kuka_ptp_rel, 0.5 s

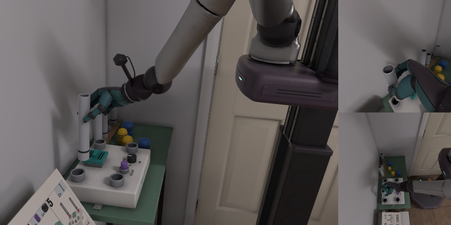R joints -60 67 -37 112 33 -30 92, 583 169 261, 61 44 -66, 58 -81 0, 25, tips 15 26 124, 23 65 125, 5 66 125, -10 42 56, -22 42 51. Torso joints 843. Base. Camera 295 868 584, 7 -92 -38, -99 -10 8

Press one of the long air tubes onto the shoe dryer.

PTP_REL {A1 0.20, A2 2.47, A3 0.87, A4 -2.20, A5 1.35, A6 -0.37, A7 -0.34}
GRIP(9.7)
